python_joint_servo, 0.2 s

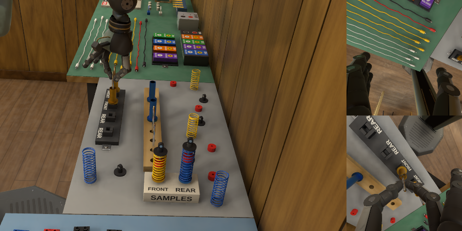R joints 112 31 -118 128 -62 10 56, 380 -111 943, -10 6 -99, -60 79 11, 1, tips 0 -11 145, 23 92 138, 0 8 146, -23 92 138. L joints 140 49 -130 122 -74 26 -114, 446 276 1079, 0 0 -100, 0 -100 0, 126, tips 0 76 145, 23 -74 147, 0 -74 147, -23 -74 147. Torso joints 749. Base. Camera 153 -1054 1451, 35 76 -55, 93 -37 8
right.servo_j([1.947, 0.539, -2.062, 2.225, -1.079, 0.177, 0.983])
right.gripper.move(0.001)
right.move_thumb(0.000, -0.011, 0.145)
right.move_index(0.023, 0.092, 0.138)
right.move_middle(0.000, 0.008, 0.146)
right.move_ring(-0.023, 0.092, 0.138)
left.servo_j([2.442, 0.855, -2.272, 2.137, -1.291, 0.454, -1.991])
left.gripper.move(0.126)
left.move_thumb(0.000, 0.076, 0.145)
left.move_index(0.023, -0.074, 0.147)
left.move_middle(0.000, -0.074, 0.147)
left.move_ring(-0.023, -0.074, 0.147)
torso.move(0.749)
base.move(0.000, 0.000, 0.000)

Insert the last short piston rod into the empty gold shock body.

right.servo_j([1.923, 0.521, -2.086, 2.210, -1.062, 0.150, 0.976])
right.gripper.move(0.000)
right.move_thumb(0.000, -0.009, 0.144)
right.move_index(0.023, 0.093, 0.137)
right.move_middle(0.000, 0.004, 0.145)
left.servo_j([2.442, 0.855, -2.272, 2.138, -1.291, 0.453, -1.990])
